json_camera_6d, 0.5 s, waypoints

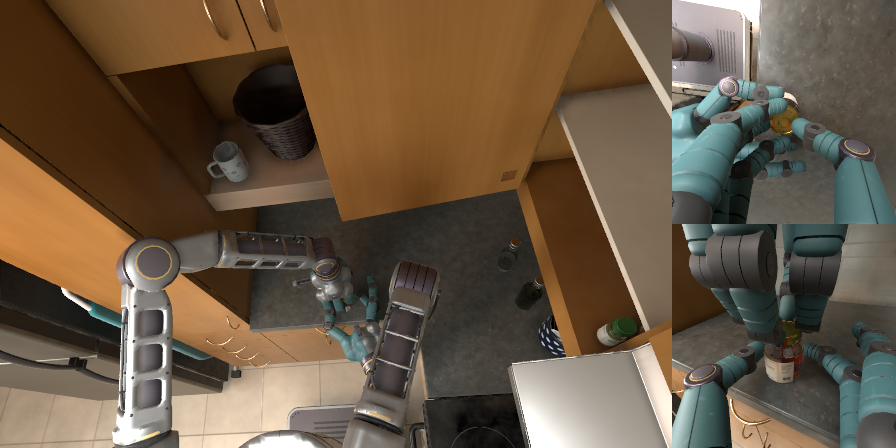R 26 282 1483, -39 -67 63, 89 -44 8, 61, tips 0 -46 231, 37 124 233, 0 43 234, -37 124 232. L 11 244 1434, 15 46 87, -17 -86 48, 36, tips 0 28 228, 37 -7 233, 0 -36 234, -37 0 230. Camera 2390, -16 -47 -87
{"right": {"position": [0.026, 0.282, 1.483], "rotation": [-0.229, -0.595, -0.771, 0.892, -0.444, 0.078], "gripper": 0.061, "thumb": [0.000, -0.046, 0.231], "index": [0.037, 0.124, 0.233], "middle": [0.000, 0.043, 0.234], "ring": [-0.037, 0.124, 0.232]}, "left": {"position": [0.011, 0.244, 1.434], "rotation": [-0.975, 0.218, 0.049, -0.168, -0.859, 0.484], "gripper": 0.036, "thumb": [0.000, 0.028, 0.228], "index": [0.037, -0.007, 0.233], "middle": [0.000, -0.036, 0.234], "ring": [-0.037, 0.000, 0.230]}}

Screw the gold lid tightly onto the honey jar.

{"right": {"position": [0.027, 0.284, 1.484], "rotation": [-0.231, -0.598, -0.767, 0.887, -0.453, 0.085], "gripper": 0.046, "thumb": [0.000, -0.017, 0.223], "index": [0.037, 0.124, 0.233], "middle": [0.000, 0.001, 0.221], "ring": [-0.037, 0.124, 0.232]}, "left": {"position": [0.011, 0.249, 1.445], "rotation": [-0.985, 0.137, 0.109, -0.069, -0.875, 0.480], "gripper": 0.021, "thumb": [0.000, 0.019, 0.225], "index": [0.037, 0.002, 0.230], "middle": [0.000, -0.023, 0.231], "ring": [-0.037, 0.001, 0.231]}}
